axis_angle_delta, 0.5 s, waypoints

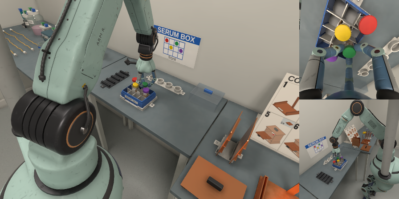R 416 229 84, -2 1 -100, 99 17 -2, 27, tips 0 -21 147, 19 10 146, -18 11 147. Base. Camera -40 -302 601, 51 55 -67, 75 -66 3

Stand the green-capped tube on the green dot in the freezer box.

position: 0.0 0.0 0.4; gripper: 4.2; thumb: 0.0 -0.8 0.0; index: 0.6 0.4 0.0; middle: -0.7 0.4 0.0
base: 0.0 0.0 0.0
